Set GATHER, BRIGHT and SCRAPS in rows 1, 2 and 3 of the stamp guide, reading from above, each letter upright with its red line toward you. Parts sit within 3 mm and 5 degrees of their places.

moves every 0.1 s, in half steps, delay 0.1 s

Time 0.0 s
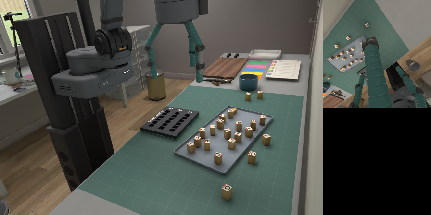C526 R506551406500600501450501413128e468468449

hold
B500505500
B500517500
B500532500
B500545500
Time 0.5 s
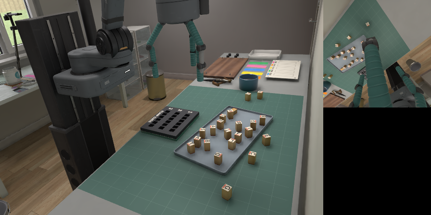C526 R509552411501600501450501413128e471468455

B500554501
B500556501
B500552500
B500543500
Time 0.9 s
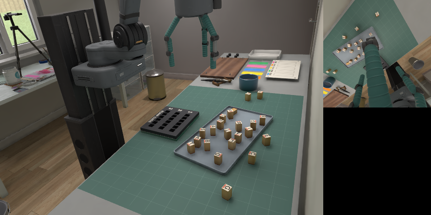C526 R521551433500600500450500413128e483468476

B500530500
B500514500
hold
hold
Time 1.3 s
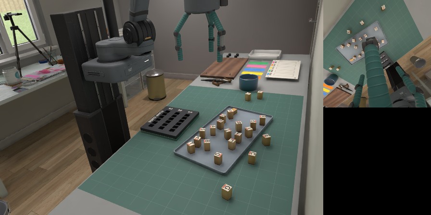C526 R525551440500600500450500413128e487468483

hold
hold
hold
hold
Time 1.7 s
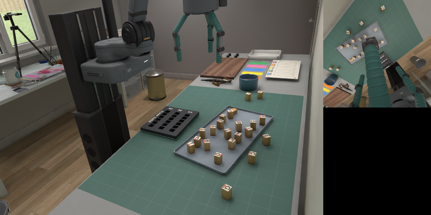C526 R525551439500600500450501413128e487468483

hold
hold
hold
hold
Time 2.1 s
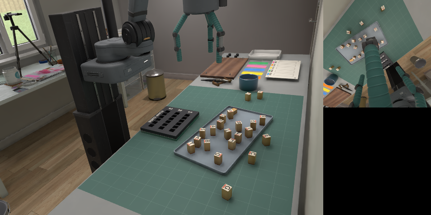C526 R525551439500600501450501413128e487468483

R500506500e500506500
R500520500e500520500
R500536500e500534500
R500548500e500542500
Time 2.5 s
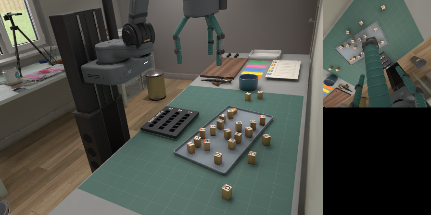C526 R525556439500600501450501413128e487472483

R500552500e502544499
R500548500e502542499
R500540500e500540500
R500538500e500540500
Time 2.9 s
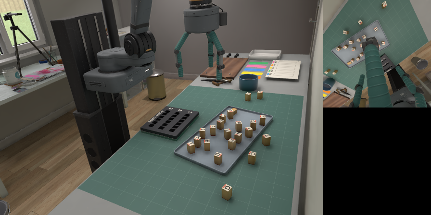C526 R525566439500600501450501413128e487481483

R500540500e500540500
R500538500e500540500
R500534500e498540501
R500524500e498538501
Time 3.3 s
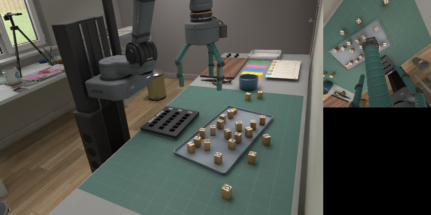C526 R525575439500600501450501413128e487490483

hold
hold
hold
hold
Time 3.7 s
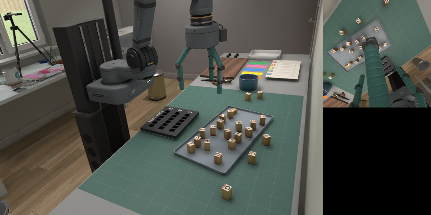C526 R525576439500600500450501413128e487492483

hold
R500502500
R503504501
R511508502
R518512505500502500500e505502489
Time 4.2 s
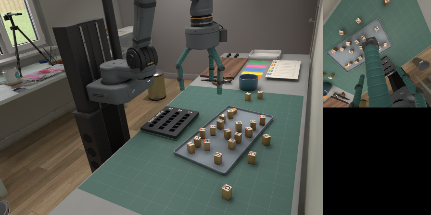C526 R526577439500600501450501413128e487492483

R523516509e504502488
R525522510500504500500e506504487
R532524515500504500500e510506486
R535528520500504500500e510506486
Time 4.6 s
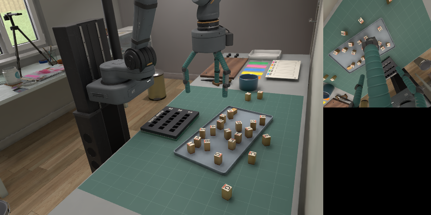C526 R531581442499600500448500415128e489493480

R535530527500504500500e511506488
R534532533499506498500e511506491
R531534537499506498500e509508492
R530536542501506497500e508508494
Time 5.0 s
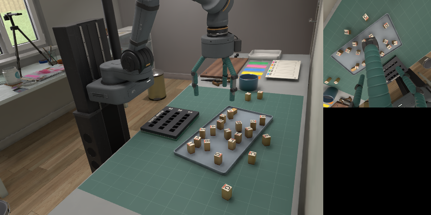C526 R539588449499600500444499417128e492495477

R526536547501506497500e509508496
R520534549501506497500e506508498
R517534551502506499500e506510501
R512532552502504499500e505510504
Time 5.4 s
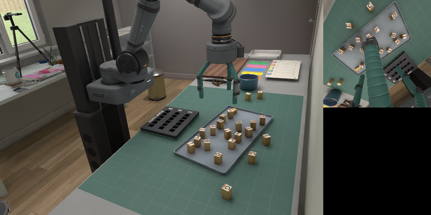C526 R544596459499600500440499420128e494497477

R507530551501504497500e502508506
R502526547501504497500e498506508
R500522540502504499500e500506507
R500518533502504499500e500506507
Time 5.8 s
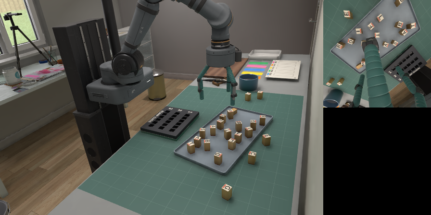C526 R545602469500600500438500422128e495499479

R498514526e499504506
R498508518e499504503
R499504510
hold
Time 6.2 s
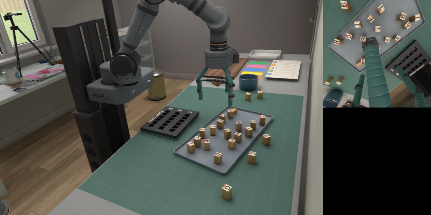C526 R544604473500600500437500422128e495499480

hold
hold
R507492493500482500460
R517486486500458500460
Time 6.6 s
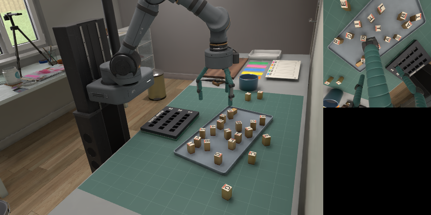C526 R545603473500600500441500419128e495500480

R530478480498428501460
R540472474498408501460
R540470474499404503460
R537472476501412502460
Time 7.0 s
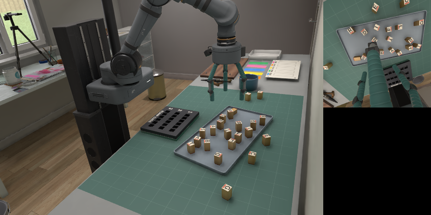C526 R552598468500600500499500400099e499502478

R528480481500434500460
R518488488499456498460
R508494494500478500460
R503498498500494500463
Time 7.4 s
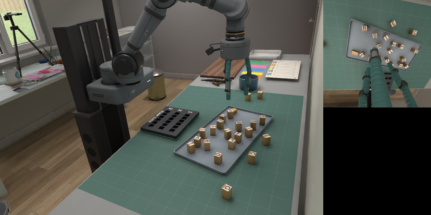C526 R557594465500600500535501406063e502504477

hold
hold
hold
R502514513500494500500
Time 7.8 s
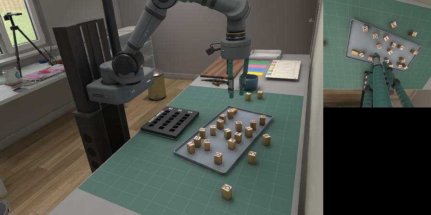C526 R557594465500600500535500406035e503504477

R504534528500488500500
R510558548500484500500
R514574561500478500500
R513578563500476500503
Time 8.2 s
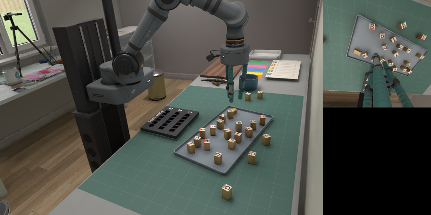C526 R559606474499600500546500411035e507507481

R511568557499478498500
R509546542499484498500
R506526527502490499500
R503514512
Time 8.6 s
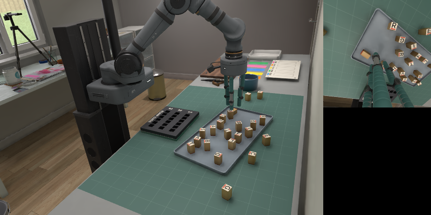C526 R561617484500600500557500418038e512511486

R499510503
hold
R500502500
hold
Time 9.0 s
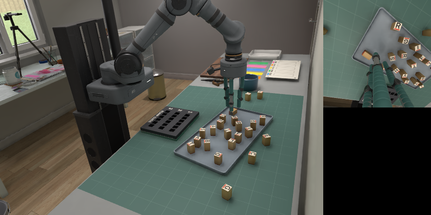C526 R561618484500600500557500418038e513511486

hold
R500496493500484500500
R498492487500466500500
R497494478500444500500
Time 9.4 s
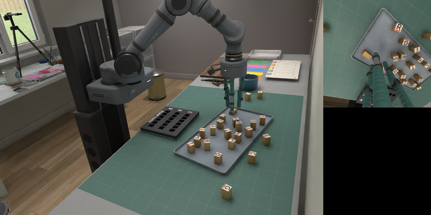C526 R561618483500600500567500425038e512511485

R497498473500424500500
R496500469498412501500
R495500467498408501500
R497500466500406500500e495510477
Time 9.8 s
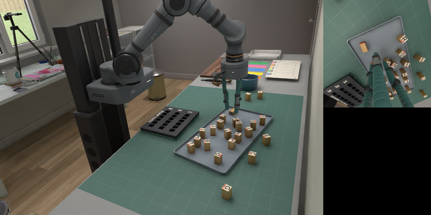C526 R560617476500600500598500479038e511511482

R497500466500408500500e492512477
R495500470500416500500e495506482
R496500476500428500500
R500500481498446501500
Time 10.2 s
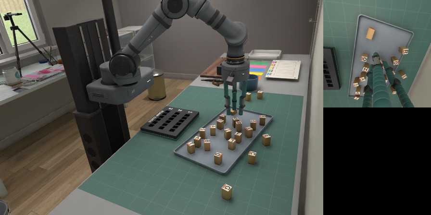C526 R559617470500600500592500540038e510512477

R500502488498464501500
R499504496500482500500
R499506498
R500506500
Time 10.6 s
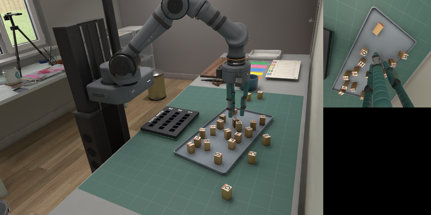C526 R559618468500600500584500555038e510513477

hold
hold
hold
R501512504
R502524506
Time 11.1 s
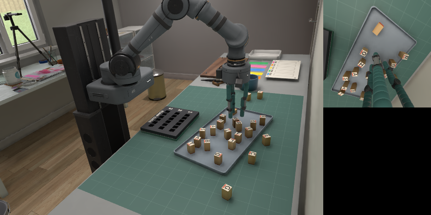C526 R559619468500600500584500555038e511514477

R501530504
R501528502
R500522500
R500516500500500500476
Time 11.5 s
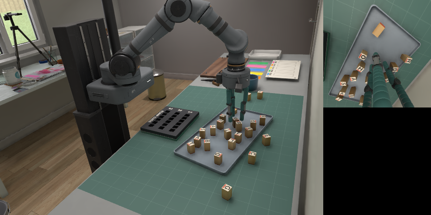C526 R559625469500600500584500555038e513517477

R500508500
hold
hold
hold
